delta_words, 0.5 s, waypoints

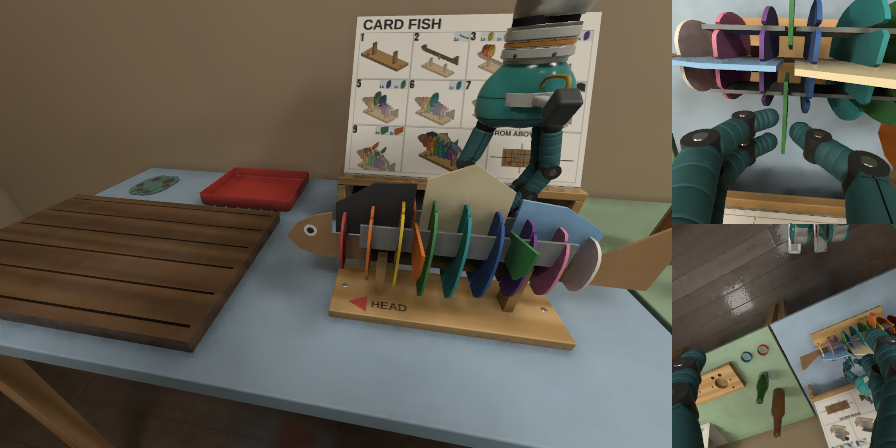R 276 -202 -15, 0 100 0, -85 0 53, 126, tips 0 -75 146, 12 74 147, -12 74 147. L 205 153 314, 7 100 0, -98 7 19, 9, tips 0 13 145, 12 -12 146, -12 -13 147. Base. Head 32 32. Camera 283, 0 53 85, 100 0 0

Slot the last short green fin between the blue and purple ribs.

R right 0 L up 37 open 1t500500500i500500500m500500500 B500500500 E499500
